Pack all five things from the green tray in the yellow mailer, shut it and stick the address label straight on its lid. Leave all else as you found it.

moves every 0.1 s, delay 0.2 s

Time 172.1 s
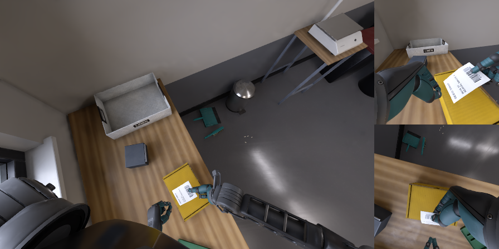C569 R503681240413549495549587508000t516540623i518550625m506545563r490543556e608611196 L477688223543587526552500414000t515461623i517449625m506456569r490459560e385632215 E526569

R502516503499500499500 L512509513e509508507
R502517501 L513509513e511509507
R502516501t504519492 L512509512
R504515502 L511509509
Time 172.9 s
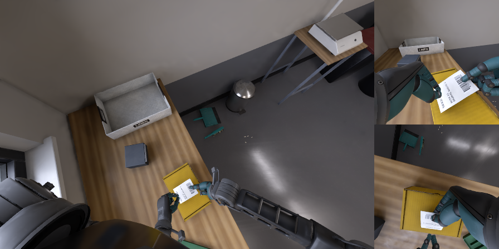C569 R506693243414550494550586506000t516540624i518550625m506545563r490543556e605614197 L485694231543587526551500414000t515461623i517449625m506456569r490459560e393638217 E526569

R504508503 L506504503
R502505502 L503503502
R501503501
hold
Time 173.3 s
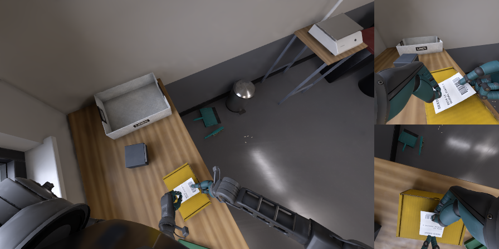C569 R507697244414550494550586506000t516540624i518550625m506545563r490543556e605615197 L488697233543587526551500414000t515461623i517449625m506456569r490459560e395639218 E526569

hold
hold
hold
hold
hold
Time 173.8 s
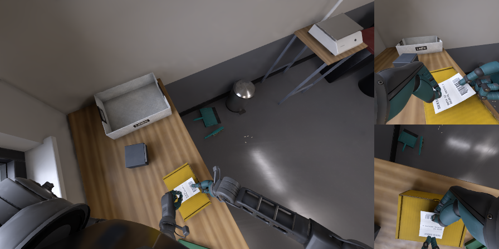C569 R508697244414550494550586506000t516540624i518550625m506545563r490543556e605615197 L488697233543587526551500414000t515461623i517449625m506456569r490459560e395639218 E526569

L500500499
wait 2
Rt505519492
hold
L500503500
L500507500
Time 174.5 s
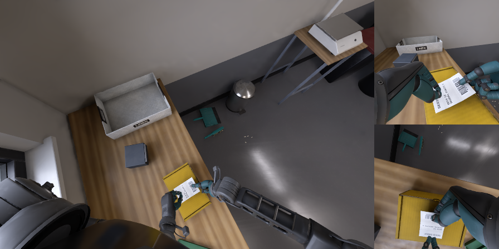C569 R508697244414550494550586506000t516540624i518550625m506545563r490543556e605615197 L488697233543587526551500414000t515461623i517449625m506456569r490459560e395639217 E526569

L500509500
L500510500
L500509501
L500506501
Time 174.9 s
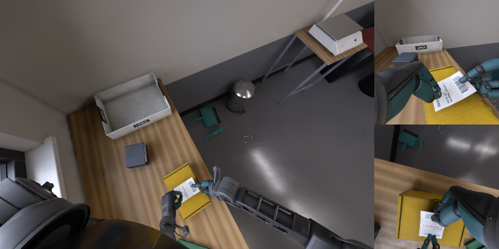C569 R508697244414550494550586506000t516540624i518550625m506545563r490543556e605615197 L488700232543587526551500414000t515461623i517449625m506456569r490459560e396639217 E526569

L500505500t500493498i501507497
L500505500t501484494i503516493m500500499
L499505501t502477490i505524488m500499498r500499498
L499505501t502477490m500500497r500499497
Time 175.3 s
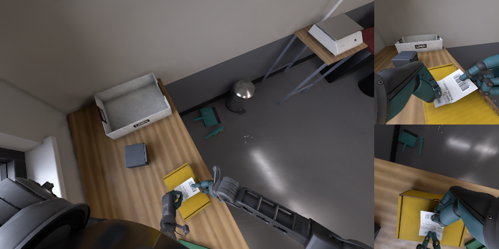C569 R508697244414550494550586506000t516540624i518550625m506545563r490543556e605615197 L488702232543586526551500414000t516459623i517449625m506456569r490459560e396639217 E526569

Li505524488m500500497
Lt502477490m500500497r500499498
Lr500499498
Rt503510497i501490496 L499506501t502477490i505524488m500499498
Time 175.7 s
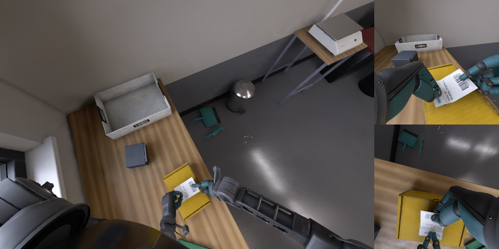C569 R508698244414550494550586506000t516540624i518550625m506545563r490543556e605615197 L488702232544586525551500414000t516458623i517450625m506456565r490458558e396639217 E526569

Rt499500500i500499500 L499507501
Rt500498500i500502500 Lt502476490i505525488
Rt500496500i500504500
Rt500492500i498514501m500499503r500499502 Li505525487
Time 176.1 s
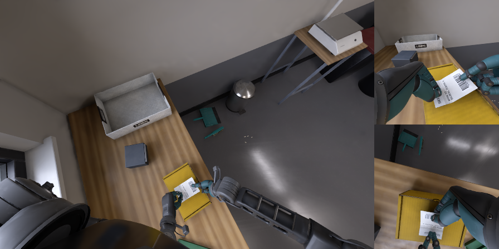C569 R508697244414550494550586506000t516539624i518550625m506545563r490543556e605615197 L488702232544586526551500414000t516458623i517450625m506455563r490457556e396639217 E526569

Rt500492500i498519501m500499506r500498506
Rt499496500i497519499m500500507r500497507
Rt499500500i497511497m500500506r500498506 L500507502
Rm500500505r500499504
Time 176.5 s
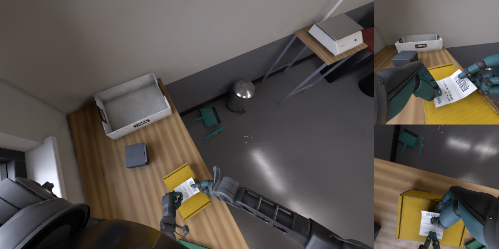C569 R507697244414550494550586506007t516531624i517563626m506544567r490542560e605615197 L488702232544586525551499414000t517458624i517450625m506455563r490457556e396639217 E526569

Ri498500498r500500503
Ri499499500m500500502
Ri499497500m500500502
Ri499496501
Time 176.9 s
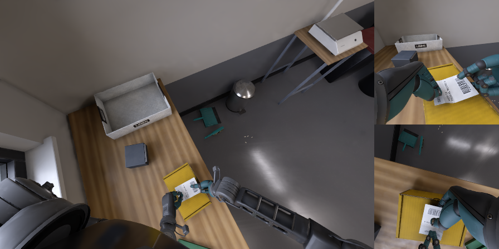C569 R507697244414550494550587506009t515532624i515569623m506543573r490540565e605615197 L488702232544586525551499414000t517458624i517450625m506455563r490457556e396639217 E526569

Ri499495501
Ri499495501
Ri499495500
hold
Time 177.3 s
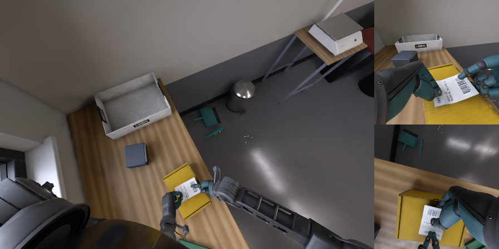C569 R508698244414550494550586506008t515532624i515566625m506543574r490540566e605615197 L488701232544586525551499414000t517458624i517450625m506455563r490457556e396639217 E526569

Ri499497500
R500499501i499497500
R501499502
hold
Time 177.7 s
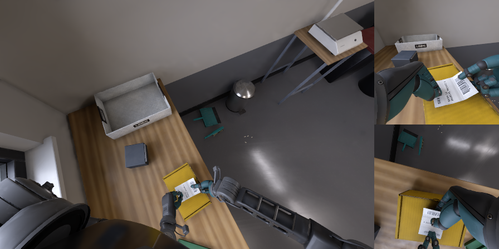C569 R508697244414550494550586506006t515532624i515562626m506543574r490540566e605615197 L488701232544586526551499414000t517458624i517450625m506455563r490457556e396639217 E526569

R502500501i499500500
R503500501i500501500
R503500502
R503499502i500501500
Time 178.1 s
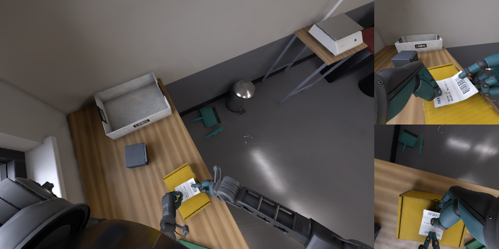C569 R508697244414550494550586506005t515532624i515560626m506543574r490540566e605615197 L488701232544586525551499414000t517458624i517450625m506455563r490457556e396639217 E526569

R504499502
R505499503
R506500504
R507499504
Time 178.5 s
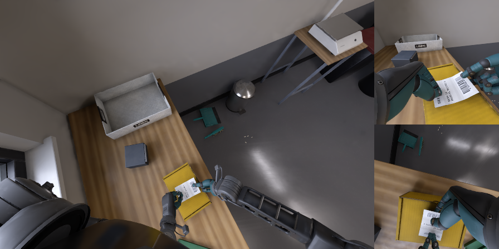C569 R510697245414550494550586506005t515532624i516561626m506544574r490540566e606614197 L488701232544586525551499414000t517458624i517450625m506455563r490457556e396639217 E526569

R507499504
R505499503
hold
hold
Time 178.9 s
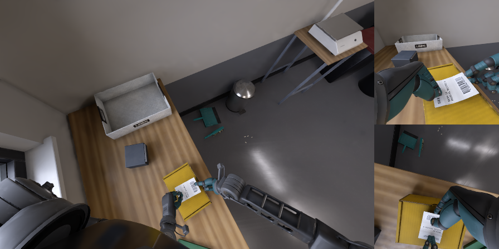C569 R512697247414550494550586506005t515532624i516561626m506544574r490540566e607613197 L488701232544586525551499414000t517458624i517450625m506455563r490457556e396639217 E526569

hold
R502500499
R505500498
R508500495
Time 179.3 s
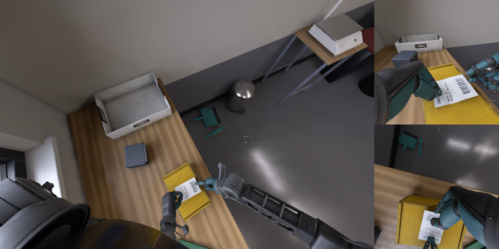C569 R513697247414550494550586506005t515532624i516561626m506544574r490540566e607612197 L488701232544586525551499414000t517458624i517450625m506455563r490457556e396639217 E526569

R510500491
R511500486
R510499483
R509500482
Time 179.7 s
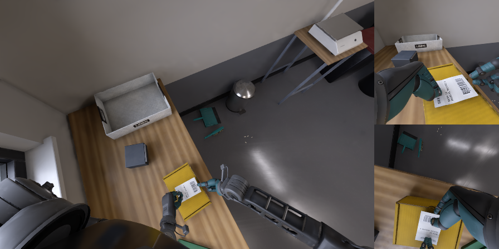C569 R516697244414550494550586506005t515532624i516561626m506544574r490540566e609610192 L488701232544586525551499414000t517458624i517450625m506455563r490457556e396639217 E526569

R507500483
R502500485
R496500486
R491500489
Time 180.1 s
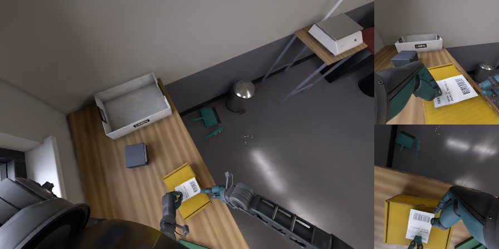C569 R520696237414550494550586506005t515532624i516561626m506544574r490540566e611608186 L488701232544586525551499414000t517458624i517450625m506455563r490457556e396639217 E526569

R489500493
R490500496e498503504
R493500497
R496500499
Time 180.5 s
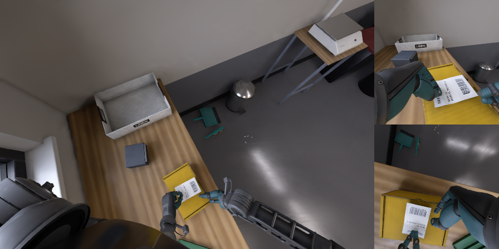C569 R516696233414550494550586506005t515532624i516561626m506544574r490540566e610609186 L488701232544586525551499414000t517458624i517450625m506455563r490457556e396639217 E526569

hold
R500500500
hold
hold
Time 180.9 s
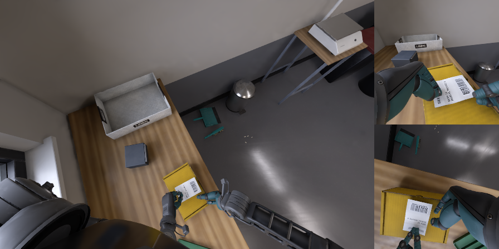C569 R514696232414550494550586506005t515532624i516561626m506544574r490540566e610610187 L488702232544586525551499414000t517458624i517450625m506455563r490457556e396639217 E526569

R500501502
R500502504
R499502506
R499501506
R498501506
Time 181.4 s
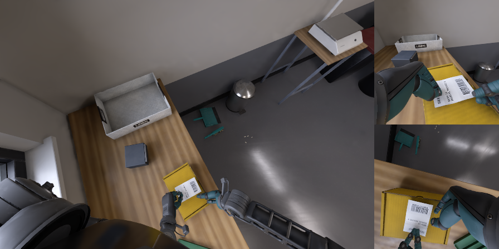C569 R514697233414550494550586506005t515532624i516561626m506544574r490540566e610610187 L488702232544586525551499414000t517458624i517450625m506455563r490457556e396639217 E526569

R498501505
R498500504
R499500503
hold
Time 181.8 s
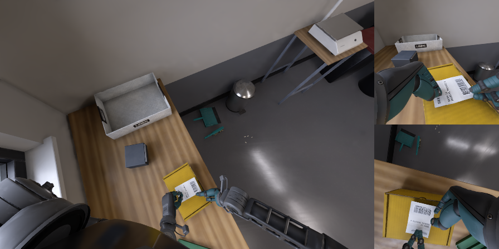C569 R513697235414550494550586506005t515532624i516561626m506544574r490540566e609611189 L488702232544586525551499414000t517458624i517450625m506455563r490457556e396639217 E526569

hold
hold
R501498501
R503496502
R506495505
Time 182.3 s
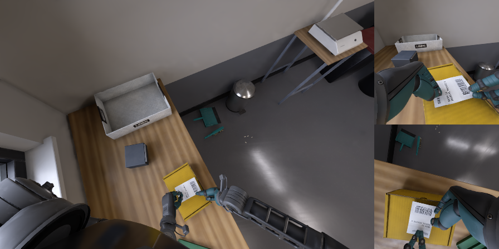C569 R513697236414550494550586506005t515532624i516561626m506544574r490540566e609611190 L488702232544586525551499414000t517458624i517450625m506455563r490457556e396639217 E526569

R508495508
R510497513
R511500516t500499500i500501500
R509505517
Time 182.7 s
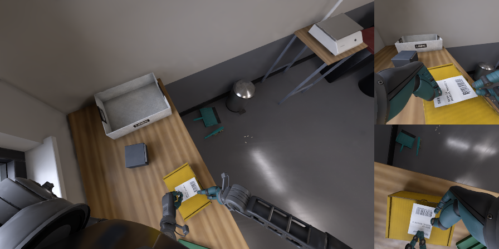C569 R516695238414550494550586506005t515532624i516561626m506544574r490540566e610609190 L488702232544586525551499414000t517458624i517450625m506455563r490457556e396639217 E526569

R507511516
R505516515
R504519513
R501520510
